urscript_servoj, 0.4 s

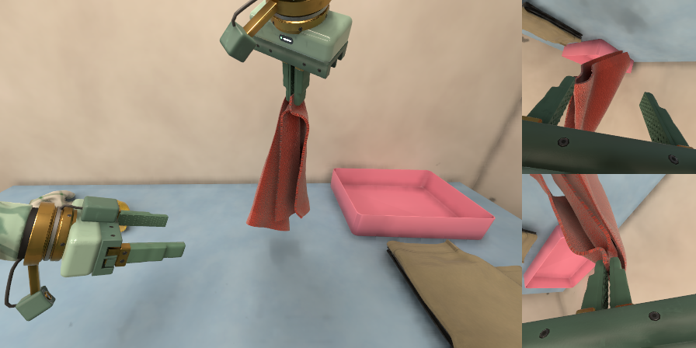R joints 149 12 -100 79 134 -110 138, 561 -57 469, 61 -12 -78, 54 79 30, 5. L joints 60 69 -35 138 99 -59 30, 453 151 273, 50 -72 -49, 80 60 -6, 79. Torso joints 258. Base. Head 0 28. Camera 191 0 520, 88 0 -47, 0 -100 0
servoj([2.5965, 0.2126, -1.7504, 1.3717, 2.3333, -1.9197, 2.4112]) # right
rq_move(245) # right
servoj([1.0507, 1.1996, -0.6070, 2.4151, 1.7352, -1.0339, 0.5222]) # left
rq_move(73) # left
set_torso([0.258])
set_base([0.000, 0.000, 0.0000])
set_head([-0.0016, 0.4890])

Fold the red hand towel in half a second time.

servoj([2.5864, 0.1387, -1.7941, 1.2456, 2.3453, -1.9485, 2.4441]) # right
rq_move(250) # right
servoj([1.2373, 1.0101, -0.6796, 2.3272, 1.7221, -1.1815, 0.6978]) # left
rq_move(84) # left
set_base([0.000, 0.000, 0.0003])
